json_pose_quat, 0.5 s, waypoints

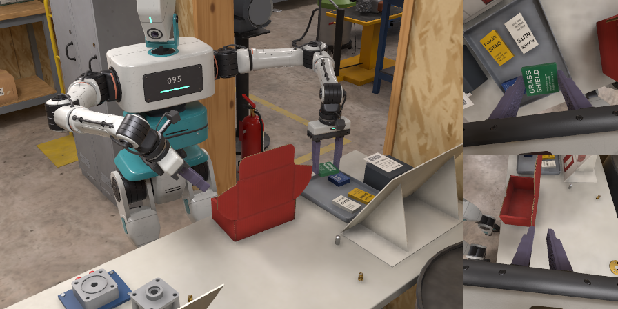R 586 -118 1085, -6 64 -77, 100 3 -6, 25. L 472 380 927, 0 0 -100, -14 -99 0, 65. Base. Camera 1652 -584 1812, -77 41 -49, 47 88 -2
{"right": {"position": [0.586, -0.118, 1.085], "rotation": [0.264, -0.661, -0.668, -0.219], "gripper": 0.025}, "left": {"position": [0.472, 0.380, 0.927], "rotation": [0.001, -0.997, 0.072, -0.001], "gripper": 0.065}, "base": [0.000, 0.000, 0.000]}

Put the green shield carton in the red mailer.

{"right": {"position": [0.586, -0.117, 1.086], "rotation": [0.263, -0.660, -0.668, -0.219]}, "left": {"position": [0.458, 0.216, 0.934], "rotation": [0.002, -1.000, -0.006, -0.001], "gripper": 0.054}}
